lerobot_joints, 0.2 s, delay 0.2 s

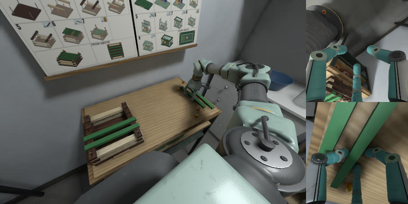R joints 81 74 -100 67 -110 85 64, 430 -624 157, 0 0 -100, 11 99 0, 40, tips 0 -28 146, 24 14 147, -25 14 146. L joints 122 88 -116 134 133 -114 -24, 300 401 297, 0 0 -100, 29 96 0, 49, tips 0 33 147, 28 -17 146, -28 -16 147. Torso joints 429. Base. Head -34 46. Camera 91 -46 716, 57 -39 -72, -57 -82 0
{"right_j1.pos": 80.8, "right_j2.pos": 73.7, "right_j3.pos": -99.7, "right_j4.pos": 66.8, "right_j5.pos": -109.9, "right_j6.pos": 85.5, "right_j7.pos": 64.0, "right_grip.pos": 28, "right_thumb_x.pos": 0.0, "right_thumb_y.pos": -28.4, "right_thumb_z.pos": 146.4, "right_index_x.pos": 24.1, "right_index_y.pos": 14.2, "right_index_z.pos": 146.5, "right_middle_x.pos": -24.6, "right_middle_y.pos": 13.7, "right_middle_z.pos": 146.4, "left_j1.pos": 121.6, "left_j2.pos": 87.7, "left_j3.pos": -115.6, "left_j4.pos": 133.7, "left_j5.pos": 132.7, "left_j6.pos": -114.1, "left_j7.pos": -23.6, "left_grip.pos": 35, "left_thumb_x.pos": 0.0, "left_thumb_y.pos": 32.8, "left_thumb_z.pos": 146.7, "left_index_x.pos": 28.3, "left_index_y.pos": -16.6, "left_index_z.pos": 146.4, "left_middle_x.pos": -28.0, "left_middle_y.pos": -16.3, "left_middle_z.pos": 146.9, "t1.pos": 429.4, "forward.pos": 0.0, "left.pos": 0.0, "turn_left.pos": 0.0, "pan.pos": -34.5, "tilt.pos": 45.7}

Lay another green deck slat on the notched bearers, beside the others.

{"right_j1.pos": 80.7, "right_j2.pos": 73.5, "right_j3.pos": -99.7, "right_j4.pos": 66.6, "right_j5.pos": -109.8, "right_j6.pos": 85.5, "right_j7.pos": 64.0, "right_grip.pos": 12, "right_thumb_x.pos": 0.0, "right_thumb_y.pos": -19.7, "right_thumb_z.pos": 146.4, "right_index_x.pos": 19.2, "right_index_y.pos": 10.7, "right_index_z.pos": 146.6, "right_middle_x.pos": -19.2, "right_middle_y.pos": 11.2, "right_middle_z.pos": 146.6, "left_j1.pos": 121.6, "left_j2.pos": 87.7, "left_j3.pos": -115.6, "left_j4.pos": 133.7, "left_j5.pos": 132.7, "left_j6.pos": -114.1, "left_j7.pos": -23.6, "left_grip.pos": 35, "left_thumb_x.pos": 0.0, "left_thumb_y.pos": 33.4, "left_thumb_z.pos": 146.9, "left_index_x.pos": 28.2, "left_index_y.pos": -16.8, "left_index_z.pos": 147.0, "left_middle_x.pos": -28.2, "left_middle_y.pos": -16.6, "left_middle_z.pos": 147.0, "t1.pos": 429.4, "forward.pos": 0.1, "left.pos": 0.0, "turn_left.pos": 0.0, "pan.pos": -34.4, "tilt.pos": 45.7}
